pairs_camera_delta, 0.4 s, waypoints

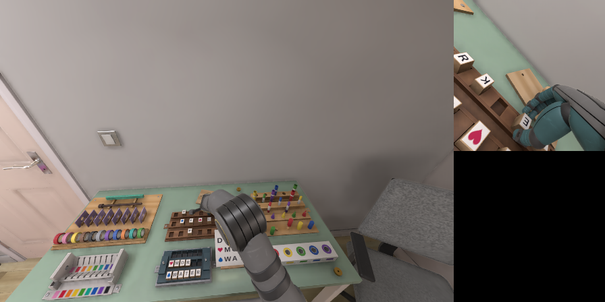R -93 311 792, -1 85 53, -7 -53 84, 27, tips 13 20 104, 18 58 105, 4 59 105. Base. Camera 724, 0 -85 -53

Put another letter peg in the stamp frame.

position x=+0 y=+1 z=+0 rotation rx=+0.0 ry=+0.1 rz=-0.1 grip=-10 thumb thumb_x=+0 thumb_y=+5 thumb_z=+0 index index_x=-1 index_y=-6 index_z=+0 middle middle_x=-1 middle_y=-5 middle_z=+0 | base forward=+0 left=+0 turn_left=+0.0
